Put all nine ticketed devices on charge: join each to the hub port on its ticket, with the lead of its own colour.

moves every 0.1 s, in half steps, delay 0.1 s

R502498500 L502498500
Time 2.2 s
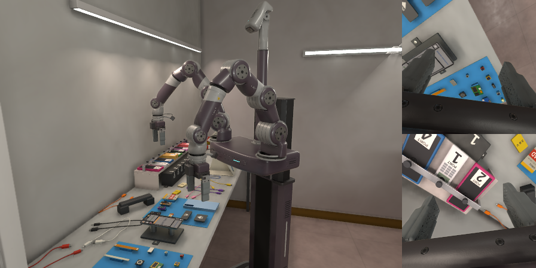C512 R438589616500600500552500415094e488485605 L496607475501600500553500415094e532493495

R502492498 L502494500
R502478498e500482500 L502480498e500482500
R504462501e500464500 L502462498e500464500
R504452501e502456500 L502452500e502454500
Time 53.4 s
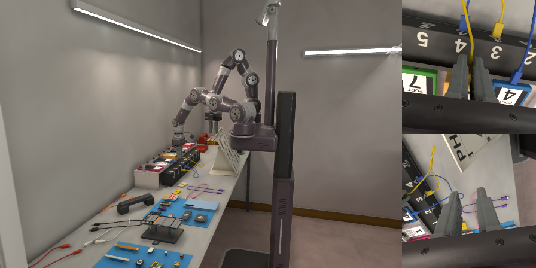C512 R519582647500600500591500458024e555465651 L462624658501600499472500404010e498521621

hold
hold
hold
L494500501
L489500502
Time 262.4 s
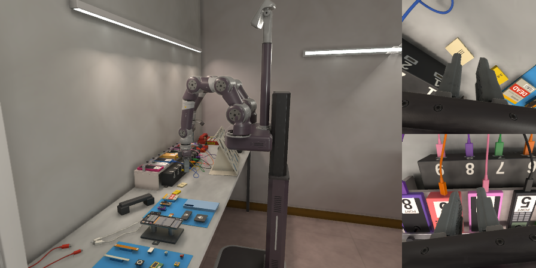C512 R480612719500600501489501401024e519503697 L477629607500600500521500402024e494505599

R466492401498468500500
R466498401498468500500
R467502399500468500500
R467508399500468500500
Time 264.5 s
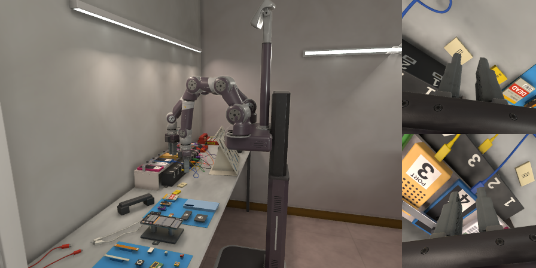C512 R454615645501600500566499425024e504511652 L477630607500600500521500402024e494505599

B501509500
B501517500
B501525500
R499500494502500500500 B501532501
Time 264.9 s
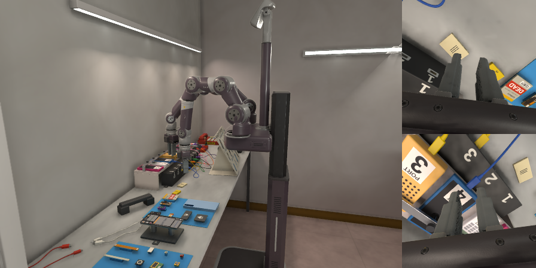C512 R453615641501600499566499425024e503511649 L475629603500600500521500402024e493505595

B502539501
B503545501
B503551500
B503556500
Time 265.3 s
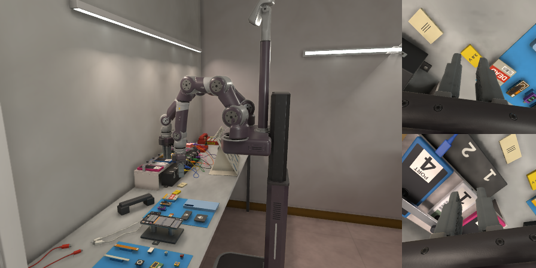C512 R447615623501600500567500425024e497511633 L469629585500600500521500402024e487505579

B503560501
B503564501
B503567501
B503569501
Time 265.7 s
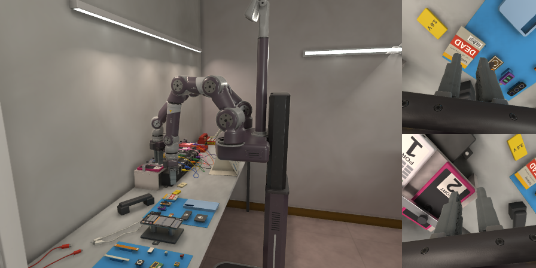C512 R438615598501600500567500425024e489511608 L461630559500600500521500402024e479505554

B503570501
B504571501
B504570501
B503569501
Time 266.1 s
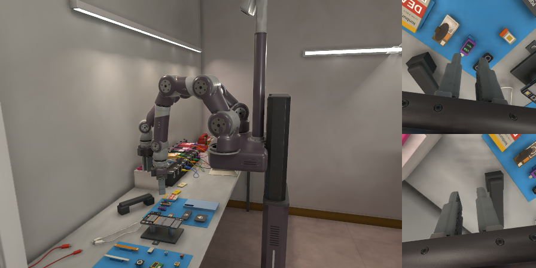C512 R428615568501600500567500426024e479511578 L451630529500600500521500402024e469505525

B503567501
B503564501
B503560501
B503556501
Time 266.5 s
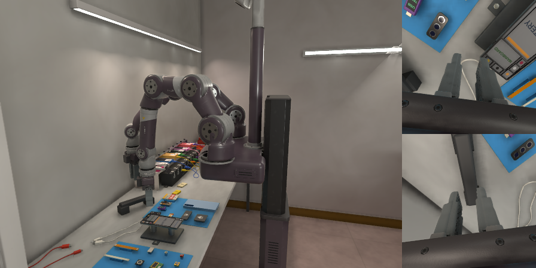C512 R419615539501600500567500426024e470511550 L442630501501600500522500402024e460505497

B503551500
R503498503 B502545500
B502538501
B502531501
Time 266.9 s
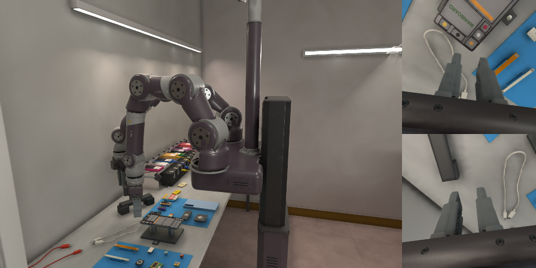C512 R412616519501600501567500426024e463511529 L435630481501600500522500402024e453505475

B501524500
B500517500
B500510500
hold
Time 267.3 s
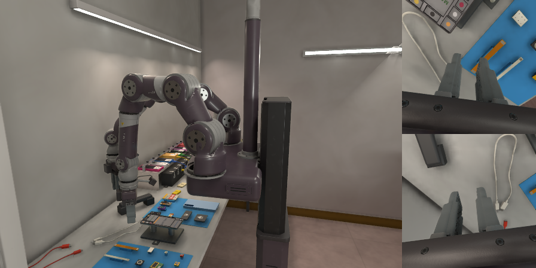C512 R409616510501600501567500426024e459511518 L432630472501600500522500402024e450505464

hold
hold
hold
hold
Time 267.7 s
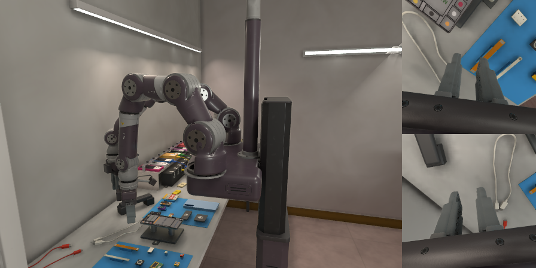C512 R409615510501600500567500426024e459511517 L432630472500600500522500402024e450505464

R489518494 L470500498
R476542489 L435504498
R463562484500502500500 L410510499
R455572480 L398516498
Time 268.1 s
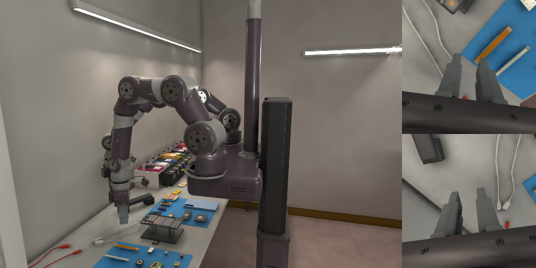C512 R405622508501600500567500426024e457516516 L423630471501600500522500402024e447507462

R459570481 L402526499
R465560482 L416532498500502502500
R474544486 L437526499
R483528492 L457516499
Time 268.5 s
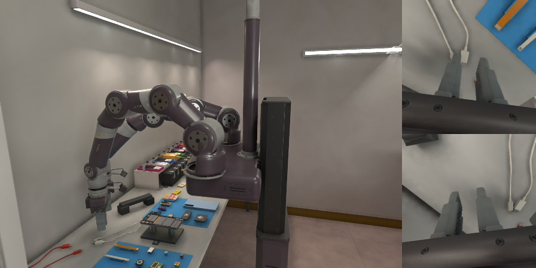C512 R396636504502600501567499425024e451535514 L403637470501600500521500402024e437518460

R493512496 L479506502
R500502500500502502500
hold
hold
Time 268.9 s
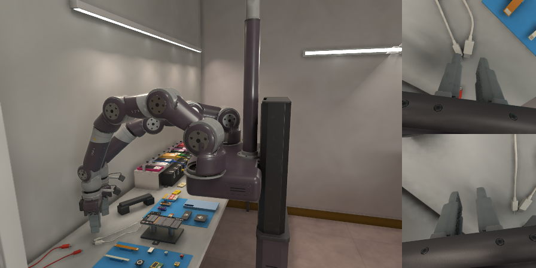C512 R395639503501600500566500425024e451542513 L398638470501600500521500402024e435523459

R502498500
hold
hold
R502498502 L503498503
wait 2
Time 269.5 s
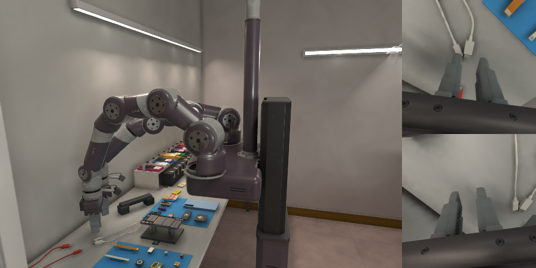C512 R394639503501600500566500425024e451542513 L398638471500600500521500402024e435523459

hold
L516510503
L529522506
L537530508
L538534506
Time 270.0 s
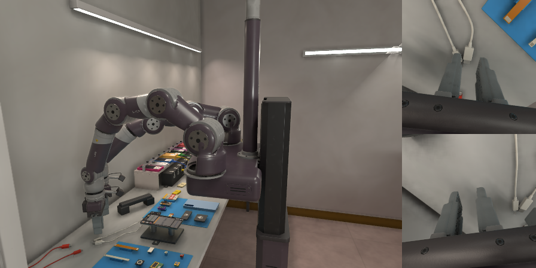C512 R394639503501600500566500425024e451542513 L401641471500600500521500402024e435524461

L525536506
L512534503
L504526501
L502518500
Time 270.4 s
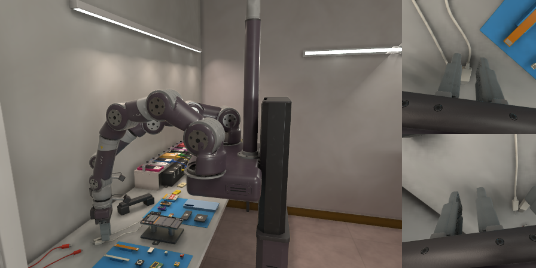C512 R394639503501600500566500425024e451542513 L406649473500600500521500402024e436529462

L502512500
L504510501
L501504506
L499500512
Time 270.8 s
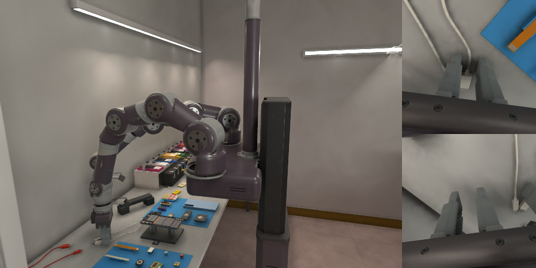C512 R394639503501600500566500425024e451542513 L406653473501600500521500402024e435533463

L500498510
hold
L501498494
L501498486
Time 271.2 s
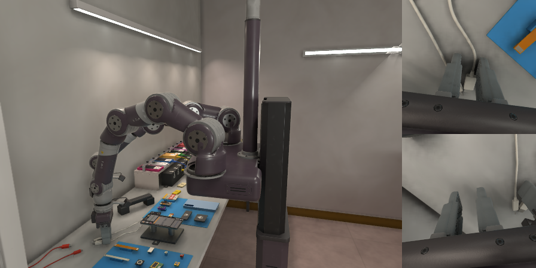C512 R394639503501600500566500425024e451542513 L406653474500600500521500402024e435533464

L489498485
L475498491
L477498495
L482498496
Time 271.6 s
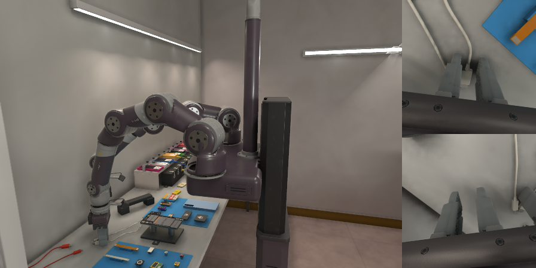C512 R394639503501600500566500425024e451542513 L403653472501600500521500402024e434534462

L495502497
L500502500
hold
hold
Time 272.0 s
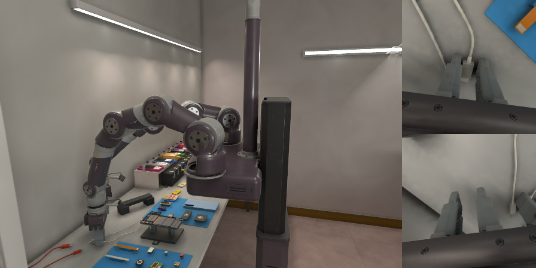C512 R395639503501600500566500425024e451542513 L401653471500600500521500402025e433535461

hold
L502502500500500500476
hold
hold
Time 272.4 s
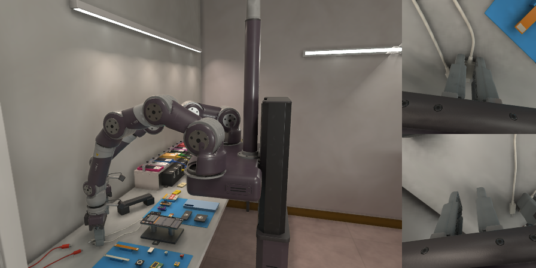C512 R395639503501600500566500425024e451542513 L401653471500600500521500402015e433535461

hold
L502488500
L504464499
R507496495 L511438498
R518496485 L524420495
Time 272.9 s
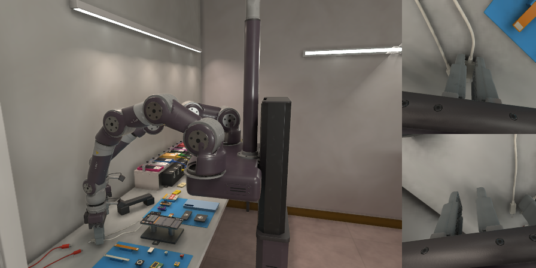C512 R394639503501600500566500425024e451542513 L401650471500600500521500402014e434532461

R526496473 L541418489
R535498463 L559426482
R538498457 L575452477
R536498457 L586484474
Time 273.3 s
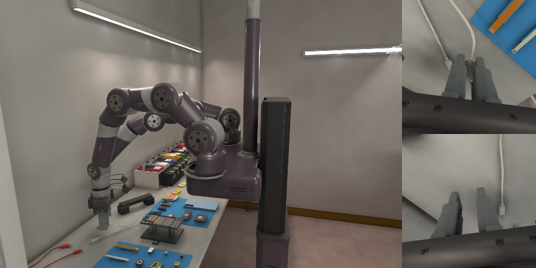C512 R399639498501600501566500425024e452538510 L409634468499600500521500402014e440514459

R532498464 L586506474
R527498469 L578512478
R522498476 L563510483
R516498485 L544500487
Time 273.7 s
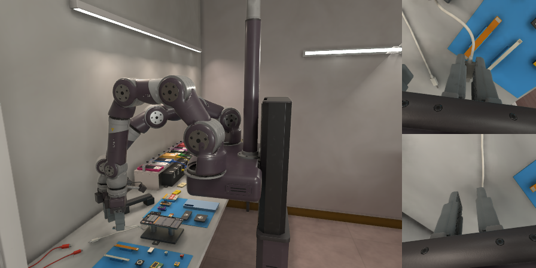C512 R406639489501600501566500425024e455534504 L426633463500600500521500402014e445509457

R510498490 L526494493
L513496499
R502498500
L502498500
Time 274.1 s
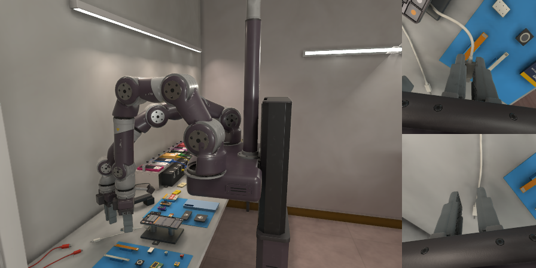C512 R408639487501600501566500425024e455534503 L432633461500600500521500402014e446508457

hold
hold
R487498485500512502500
R470498469500522502500
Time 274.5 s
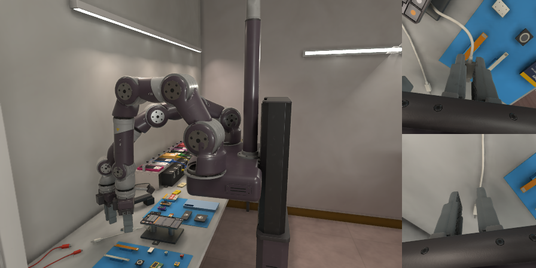C512 R408639487501600501565500424024e455534503 L432633461501600500521500402014e446508457

R461500461500528500500
R460500459498530500500
R468500467498524502500
R482498478500516502500
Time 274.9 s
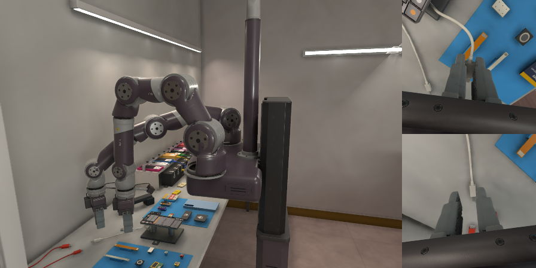C512 R399639478501600500548500412024e454544500 L432633461501600500521500402014e446508457

hold
hold
R502498500
hold
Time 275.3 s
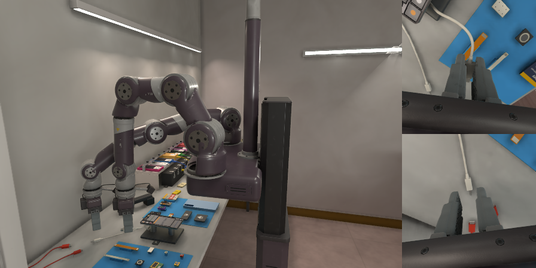C512 R397639476500600500544500410024e454549498 L432633461501600500521500402014e446508457

hold
R507520504
R513542507500502500500
R513550507
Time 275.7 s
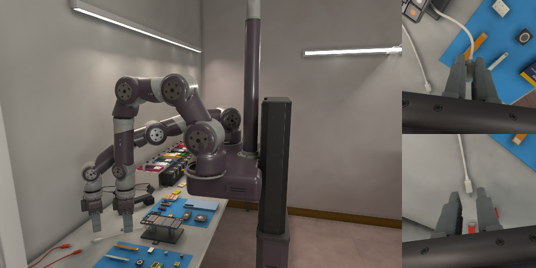C512 R398642476501600500544500410024e454550498 L432633461501600500521500402014e446508457

R507548504500502502500
R503538503
R503526503
R504516501
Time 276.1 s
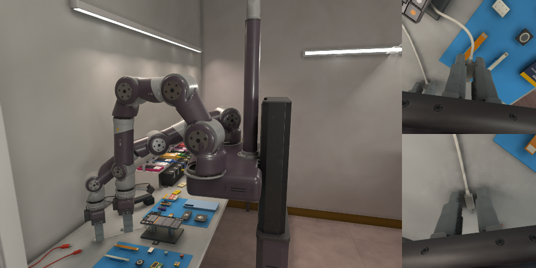C512 R399652477500600500542500409024e456561499 L432633461501600500521500402014e446508457

R506510501e502510500
Re498498500
R503500503
hold
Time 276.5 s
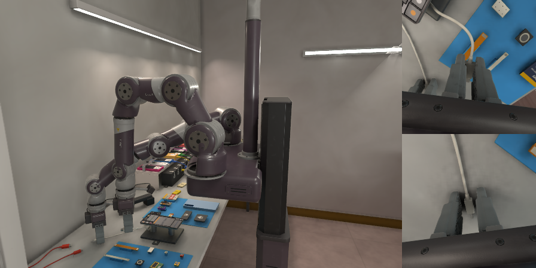C512 R399654477500600500542500409024e456563499 L432633461500600500521500402014e447508457

hold
R503500503500500500476
hold
hold
hold
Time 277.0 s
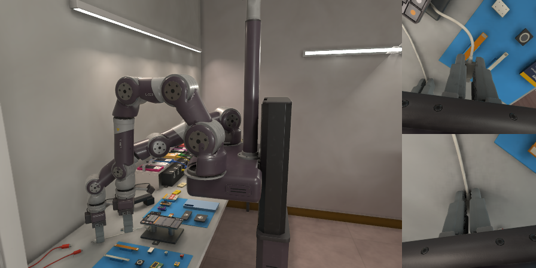C512 R399654477500600500542500409010e456563499 L432633461500600500521500402014e447508457

R500486502 L490500492
R500458500 L469500473
R500426498 L447502454
R504404499500502500500 L431502440500496502500
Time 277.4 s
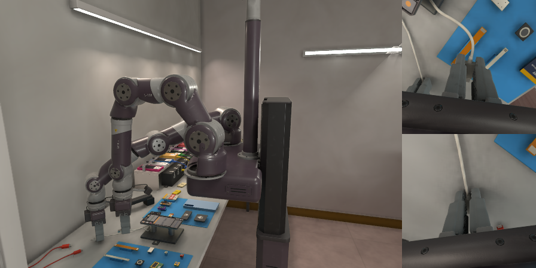C512 R399650477500600500542500409010e455558499 L429633459501600500521500402014e445508454

R506394499500506498500 L425496432500490502500
R508390502500510498500 L425484430500478502500
R506392510500512498500 L437462443498478502500
R500396520500512498500 L454432467498488502500
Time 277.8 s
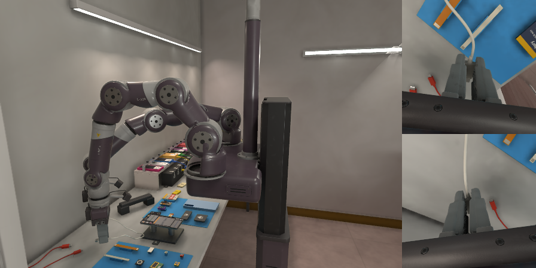C512 R399629476499600500539500408010e454534498 L413633444501600501529501404014e439511442

R504406538500512498500 L473410494
R521418556500514500500 L488404516498506500500
R538434568500514500500 L505414542500512500500
R552446573500514498500 L528434570500514498500
